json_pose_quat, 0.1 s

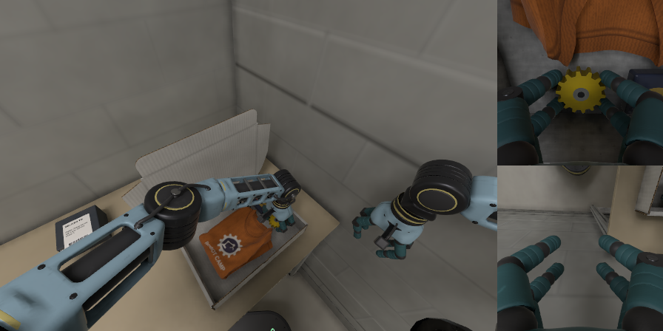R 292 -320 201, 0 0 -100, 80 60 0, 40, tips 18 -29 131, 19 28 131, -19 28 131, -19 -28 131. L 437 -124 18, 0 0 -100, 82 57 0, 39, tips 18 29 130, 19 -27 130, -19 -27 131, -19 29 131. Base. Head -3 49. Camera 131 -7 677, 66 -3 -75, -5 -100 0
{"right": {"position": [0.292, -0.320, 0.201], "rotation": [0.002, -0.445, -0.896, 0.000], "gripper": 0.040, "thumb": [0.018, -0.029, 0.131], "index": [0.019, 0.028, 0.131], "middle": [-0.019, 0.028, 0.131], "ring": [-0.019, -0.028, 0.131]}, "left": {"position": [0.437, -0.124, 0.018], "rotation": [0.002, 0.465, 0.885, -0.002], "gripper": 0.039, "thumb": [0.018, 0.029, 0.130], "index": [0.019, -0.027, 0.130], "middle": [-0.019, -0.027, 0.131], "ring": [-0.019, 0.029, 0.131]}, "base": [0.000, 0.000, 0.000], "head": [-0.052, 0.851]}

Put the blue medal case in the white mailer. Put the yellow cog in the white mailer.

{"right": {"thumb": [0.018, -0.028, 0.131]}, "left": {"gripper": 0.043, "thumb": [0.018, 0.031, 0.130], "index": [0.019, -0.029, 0.130], "middle": [-0.019, -0.029, 0.131], "ring": [-0.019, 0.031, 0.131]}}
